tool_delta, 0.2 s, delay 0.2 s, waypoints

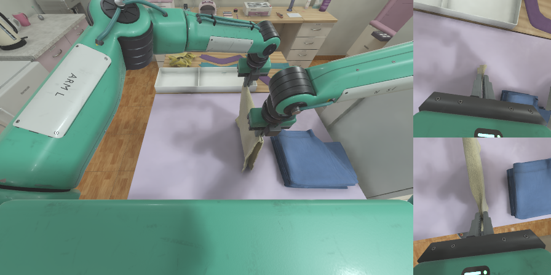R 177 398 283, 5 98 20, 100 -5 1, 7. L 175 399 546, 2 95 31, 100 -3 0, 4. Base. Head 0 56. Camera 1489, 0 83 55, 100 0 0

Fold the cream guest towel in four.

R496457517494501499498 L493457518493500498498 B501500500
